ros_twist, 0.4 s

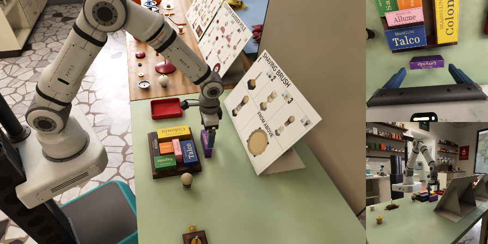R 517 -245 850, 0 0 -100, 44 90 0, 110. Base. Camera 79 -739 1565, 39 59 -71, 83 -56 -1

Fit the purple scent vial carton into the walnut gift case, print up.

twist: {linear: {x: 0.000, y: -0.002, z: -0.017}, angular: {x: 0.00, y: 0.00, z: -0.02}}
gripper: {position: 0.110}
cmd_vel: {linear: {x: 0.000, y: 0.000}, angular: {z: 0.000}}
